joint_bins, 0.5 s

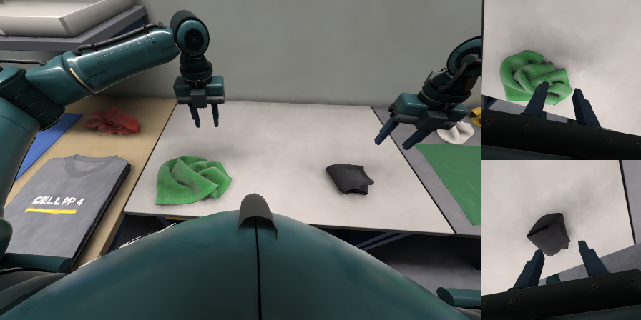R joints 87 69 -81 100 -90 96 -137, 447 -374 974, 1 0 -100, -20 -98 0, 57. L joints 86 32 -78 94 87 -100 68, 481 126 983, 0 0 -100, 11 -99 0, 41. Torso joints 379. Base. Head 4 52. Camera 104 5 1300, 61 4 -79, 7 -100 0

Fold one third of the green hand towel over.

127 122 129 131 127 128 167 124 122 118 127 141 126 128 210 88 128 128 128 128 128 128
